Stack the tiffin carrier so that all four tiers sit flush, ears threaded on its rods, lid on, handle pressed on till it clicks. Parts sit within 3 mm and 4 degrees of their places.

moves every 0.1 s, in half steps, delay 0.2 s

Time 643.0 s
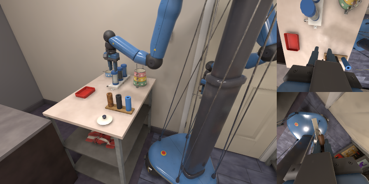C530 R628637475500600500582500558014e661539414 L446585469497599511588508454030e516554432

L424508421487524502500
L422504420487524502500
L422500420487524502500
L424496419487522502500
L424494419488520504500
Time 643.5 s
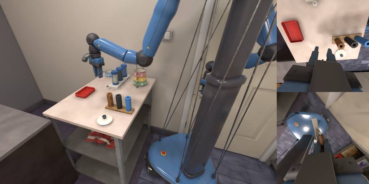C530 R628637475500600500582500558014e661539414 L425587448497600499576502435030e501549431

L424490421488520504500
L424488419489520502500
L424486419490520505500
L426486421492518506500
L427484424492516506500
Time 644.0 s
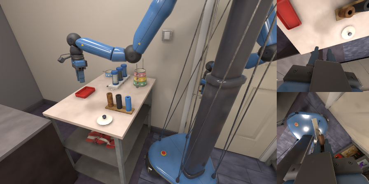C530 R628637475500600500582500558014e661539414 L404584425494599490562496421030e486542426

L434484428492516506500
L451488447494512504500
L475494474
R502500501 L494498494
hold
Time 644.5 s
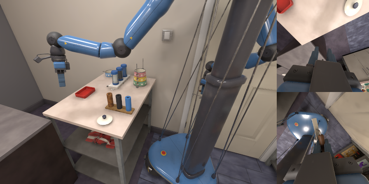C530 R628637474500600500582500558014e661539414 L389581410489598486552494415030e475534421

hold
hold
hold
B499498493
B497495479
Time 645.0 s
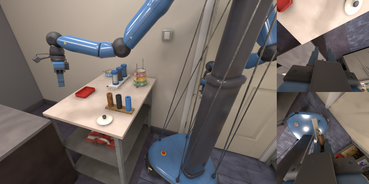C530 R628637475500600500582500558014e660539413 L389581410489598486552494415030e475534421

B494491462
B492487448
B491485439
B491484435
B491485437
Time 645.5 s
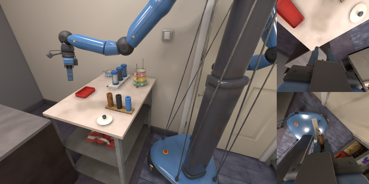C530 R641637467500600500590500544014e664539401 L395581440487598488539494408030e482534438

B492486444
B493489455
B495493470
B498498487
B502504490
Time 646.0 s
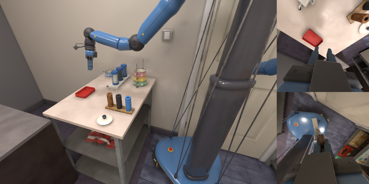C530 R657637454500600500597500526014e666539386 L411581475484598490520494402030e495534457

B507512478
B512519460
B516524447
B518528438
B518529435
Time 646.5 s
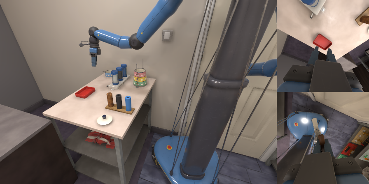C530 R653637453500600500599500515014e655539384 L411581501483598493509494401030e493534474

B517528438
B515524446
B512518459
B507511475
hold
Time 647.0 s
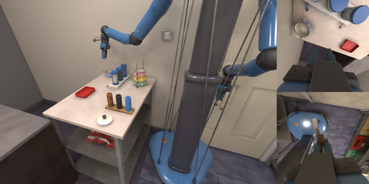C530 R646637452500600500600500493014e633539383 L419581552482598496487493401030e494534507

hold
hold
hold
hold
hold
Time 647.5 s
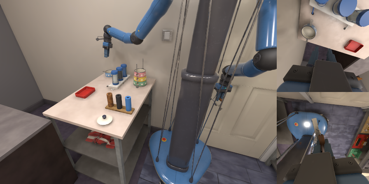C530 R646637451500600500600500492014e631539383 L421580554482598496486494401030e494534509

L499502504
hold
hold
hold
L495506521
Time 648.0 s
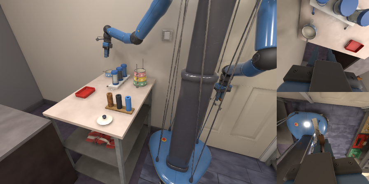C530 R645637452500600500600500492014e631539384 L421581555482598496486494401030e494534509

L488514547
L485516556
L484516552
L491508531
L499500508
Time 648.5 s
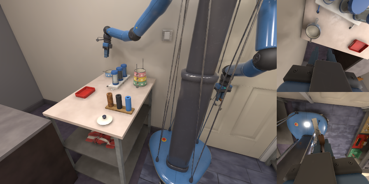C530 R645637452500600500600500492014e631539384 L418584566482598496486493401030e489525516

hold
L501498498
hold
hold
hold
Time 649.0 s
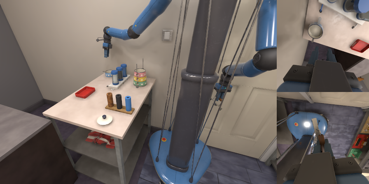C530 R646637451500600500600500492014e631539384 L418584567482598496486494401030e489524517

hold
R500502500 L501502498
R501512498e500512500 L501512498e503516499
R500526500e498528499 L501526498e503530499
R500536500e500538500 L500538500e503540499
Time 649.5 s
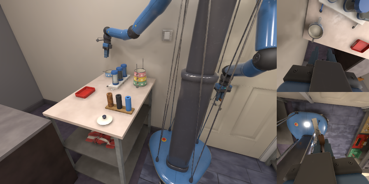C530 R646638451500600500600500492014e631540384 L418586567482598496486494401030e489525517

R500546500e501542503 L499546502e500542500
R500552500e501544504 L499552502e500542500
R500546500e501544503 L500546500e500542500
R500542500e500542500 L500542500e500542500
R500540500e500542500 L500540500e501544498
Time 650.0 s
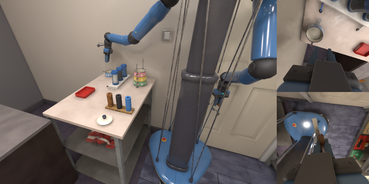C530 R646651451500600500600500492014e631552384 L418599567482598496486494401030e489537517

R500542500e500542500 L500540500e503544499
R500540500e500542500 L500540500e503544499
R500542500e500542500 L500544500e501544498
R500540500e500542500 L500542500e501544498
R500542500e500542500 L500542500e501544498
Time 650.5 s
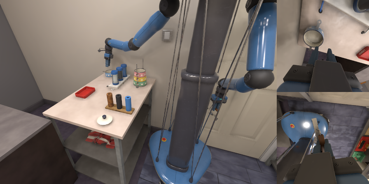C530 R646663451500600500600500492014e632564384 L418611567482598496486494401030e489549517

R500540500e498542499 L500538500e501544498
R500530500e498538495 L500528500e503544499
R500516500e499524496 L500516500e503530499
Le501508498
R501500498
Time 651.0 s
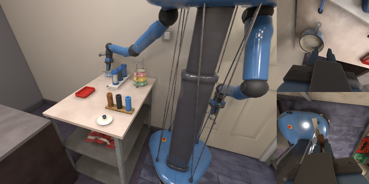C530 R646672452500600500600500492014e631574383 L418619567482598496486494401030e489560517

hold
hold
hold
L496518499500502500500
L493538495
L491550497
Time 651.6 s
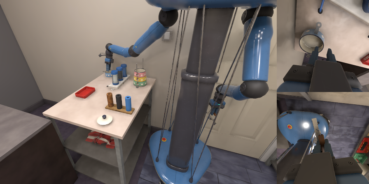C530 R646672451500600500600500492014e631574384 L417620567482598496486494401030e488559517

L490554499
L492544499501500503500
L494530498
L496514499
L498506499
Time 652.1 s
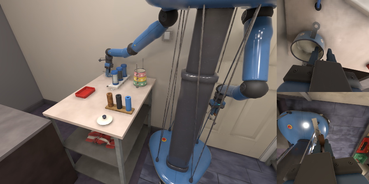C530 R646672451500600500600500492014e631574384 L415633566482598497485494401030e485555519

hold
hold
hold
L502500501500500500470
hold
hold
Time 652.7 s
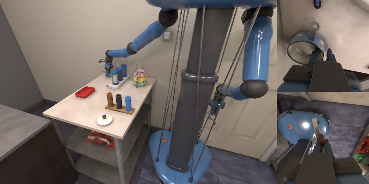C530 R646672451500600500600500492014e631574384 L415634566481598497485494401030e485554519

hold
hold
hold
L498488499
L497466497
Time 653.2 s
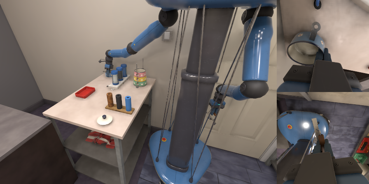C530 R646672451500600500600500492014e631574384 L415634566481598497485494401007e485555519

L490452486
L480450472
L470448458
L460446444
L456444438
